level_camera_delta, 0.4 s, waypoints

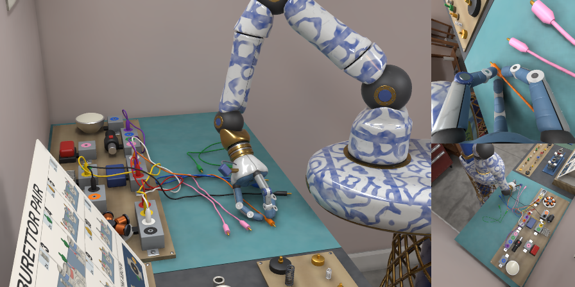R 118 649 1050, 33 66 -67, -29 75 60, 17, tips 0 -21 147, 14 -3 142, -15 -3 142. Base. Camera 1476, 0 41 91, 100 -1 0

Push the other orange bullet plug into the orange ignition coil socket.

R501509497501500500499t500492500i477500487m522499487
